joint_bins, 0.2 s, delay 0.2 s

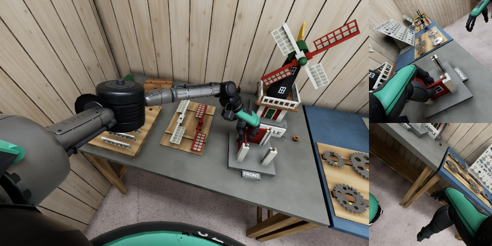R joints -48 -1 45 108 68 -50 -64, 115 -449 796, 1 1 -100, 100 0 1, 96, tips 15 -12 123, 21 106 124, 4 106 125, -13 107 122, -28 104 102. L joints 69 7 -89 49 112 -51 -55, 506 -89 933, -11 -6 -99, -12 99 -5, 1, tips 15 -40 124, 23 -55 125, 7 -56 125, -11 -43 56, -22 -42 51. Torso joints 399. Base. Head 17 49. Camera 79 23 1455, 62 19 -76, 30 -96 0

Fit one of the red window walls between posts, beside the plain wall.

128 128 128 128 128 128 128 255 128 128 128 128 128 128 128 128 128 128 128 128 128 128 128 128 128 128 128 128 128 128 16 128 130 128 128 127 128 128 126 128 128 128 128 128 128 128 128 128 128 128 128 128
